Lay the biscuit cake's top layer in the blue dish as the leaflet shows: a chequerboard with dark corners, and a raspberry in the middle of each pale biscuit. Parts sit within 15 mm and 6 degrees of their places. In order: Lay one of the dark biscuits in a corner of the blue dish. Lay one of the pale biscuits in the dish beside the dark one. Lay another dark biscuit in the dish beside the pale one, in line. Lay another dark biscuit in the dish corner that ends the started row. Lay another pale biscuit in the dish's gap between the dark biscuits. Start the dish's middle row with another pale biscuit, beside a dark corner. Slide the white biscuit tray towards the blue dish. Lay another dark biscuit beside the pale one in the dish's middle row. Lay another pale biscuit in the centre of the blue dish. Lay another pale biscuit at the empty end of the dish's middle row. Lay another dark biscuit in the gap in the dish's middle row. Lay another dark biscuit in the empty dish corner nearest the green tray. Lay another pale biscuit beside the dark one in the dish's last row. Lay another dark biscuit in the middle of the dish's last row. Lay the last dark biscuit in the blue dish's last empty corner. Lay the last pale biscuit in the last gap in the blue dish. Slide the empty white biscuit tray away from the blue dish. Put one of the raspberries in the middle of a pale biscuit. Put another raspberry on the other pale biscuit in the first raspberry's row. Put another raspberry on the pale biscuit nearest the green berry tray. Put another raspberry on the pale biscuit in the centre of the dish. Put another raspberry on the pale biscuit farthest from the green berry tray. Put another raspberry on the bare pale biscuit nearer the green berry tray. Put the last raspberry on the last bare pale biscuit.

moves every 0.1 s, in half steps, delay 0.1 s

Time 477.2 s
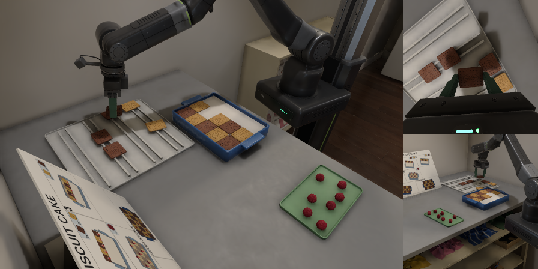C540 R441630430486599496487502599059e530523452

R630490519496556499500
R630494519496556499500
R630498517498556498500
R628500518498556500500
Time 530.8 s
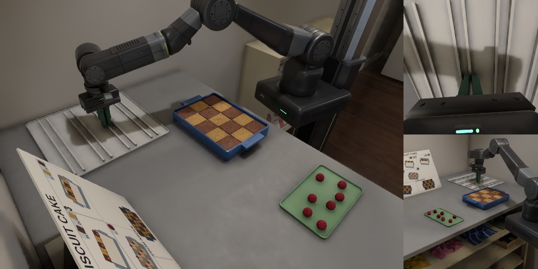C540 R427645427500600500425500434012e512554447

hold
hold
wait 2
R504478499
R514460496500500500520
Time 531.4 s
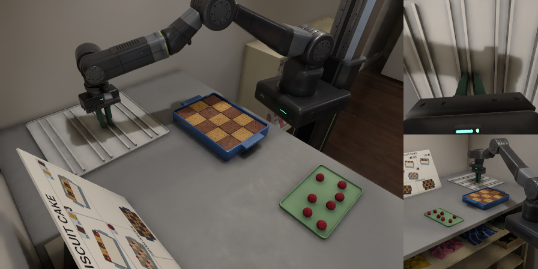C540 R427644427501600500425500434014e512553447

R547450479
R585454461
R608460450
R614472449
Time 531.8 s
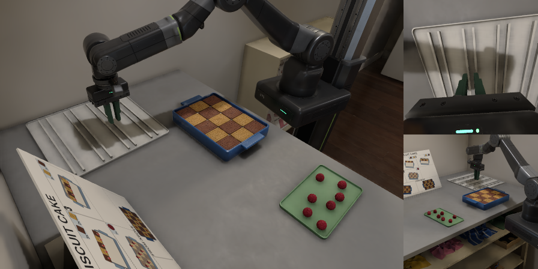C540 R442634420500600500425500434028e523536445

R615482447
R615486447
R617490446
R618492448
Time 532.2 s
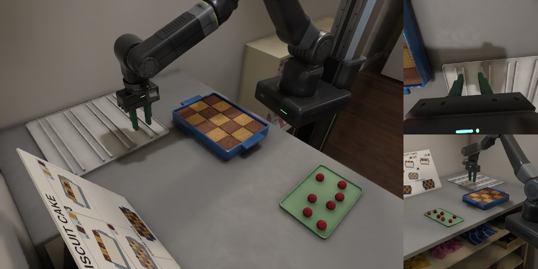C540 R467631408500600500425500434034e538521440

R616492449
R616494449
R615496447
R617498446
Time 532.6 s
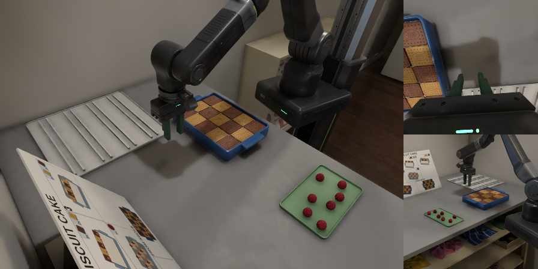C540 R492630397500600500425500434034e553513435

R615500447
R616500449
R616500449
R616502449
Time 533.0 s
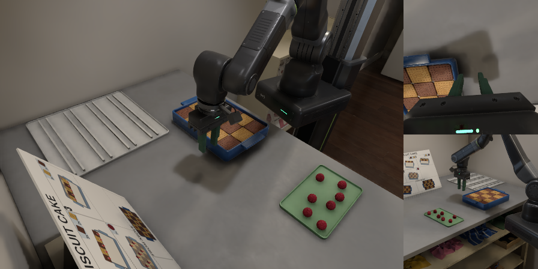C540 R517631385500600500425500434034e567508431

R616504449
R616504449
R616504449
R616506449
